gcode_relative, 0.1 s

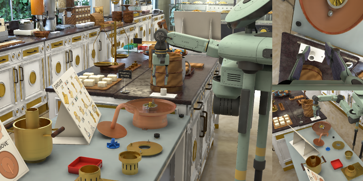R 680 -228 178, 1 0 -100, 82 58 0, 46. Base. Camera -338 1616 668, 52 -82 -25, -84 -54 0

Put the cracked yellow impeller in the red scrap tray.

G91 G1 X-6.2 Y24.9 Z-1.5 A0.1 B0.6 C7.1 S46.1
